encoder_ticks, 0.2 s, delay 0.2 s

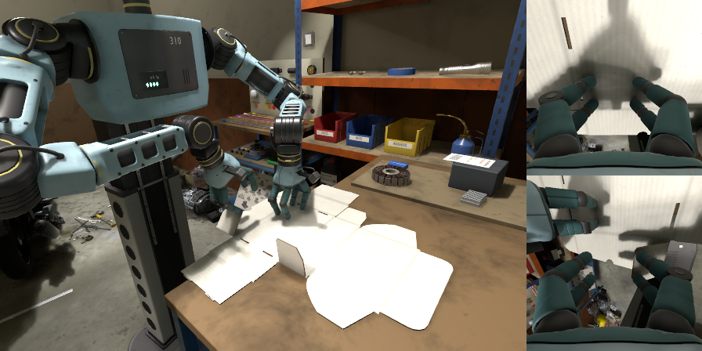R joints 47 38 -85 127 -132 63 4, 295 27 931, 6 49 -87, -11 -86 -49, 57, tips 19 -37 131, 19 37 131, -19 36 131, -19 -37 131. L joints 40 41 -71 110 -129 87 -35, 378 135 867, 0 -1 -100, -14 -99 1, 47, tips 18 32 131, 19 -31 130, -19 -31 130, -19 31 130. Torso joints 798. Base. Camera 742 -449 1257, -56 73 -39, 80 59 -6
2579,2484,1084,3498,541,2766,2096,57,19,-37,131,19,37,131,-19,36,131,-19,-37,131,2504,2516,1244,3297,578,3034,1654,47,18,32,131,19,-31,130,-19,-31,130,-19,31,130,798,0,0,2048

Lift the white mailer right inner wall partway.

2574,2806,1138,3609,748,2623,1870,57,19,-37,132,19,37,131,-19,36,131,-19,-37,131,2501,2511,1240,3284,573,3028,1652,55,19,36,131,19,-35,131,-19,-35,131,-19,35,131,797,0,0,2048
